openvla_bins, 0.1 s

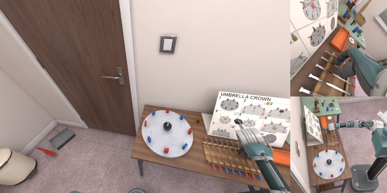R 557 325 545, 1 75 67, 98 13 -15, 15, tips 15 32 125, 23 62 125, 6 62 125, -10 40 66, -22 39 60. Base. Camera 637, 0 -74 -67

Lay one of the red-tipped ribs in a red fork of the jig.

128 128 128 128 128 128 39 128 128 128 128 128 128 128 128 128 128 128 128 128 128 128 128 128 128
